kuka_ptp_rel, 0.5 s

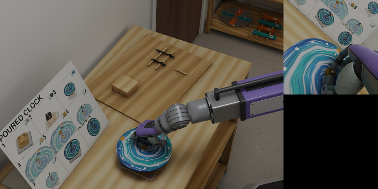R joints -26 80 72 -26 -52 47, 650 232 68, -1 1 -100, 98 -18 -1, 0, tips 18 33 104, 18 62 104, 7 33 77, -9 30 70, -17 31 62. Torso joints 664. Base. Camera 390 1247 1369, 18 -69 -70, -96 -26 1

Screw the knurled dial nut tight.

PTP_REL {A1 -4.40, A2 1.50, A3 98.7, A4 -5.77, A5 -37.73, A6 54.18}
GRIP(0.1)
SET_middle({middle_x 0.0, middle_y 0.6, middle_z 1.0})
SET_ring({ring_x 0.1, ring_y 0.0, ring_z 1.1})
